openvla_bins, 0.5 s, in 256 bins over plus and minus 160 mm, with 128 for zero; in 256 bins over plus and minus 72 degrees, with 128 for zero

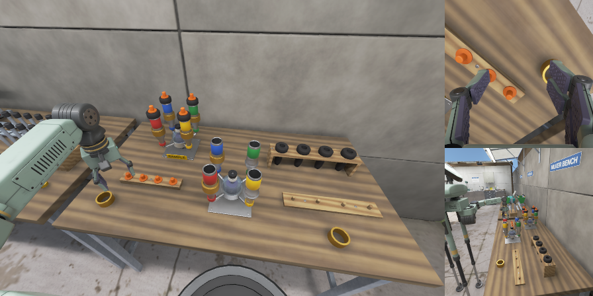R -361 104 590, 1 74 67, -81 40 -43, 78. Base. Head 8 42. Camera 594, 0 -74 -67

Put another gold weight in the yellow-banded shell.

66 169 146 128 115 117 167 128 128 128 128 128
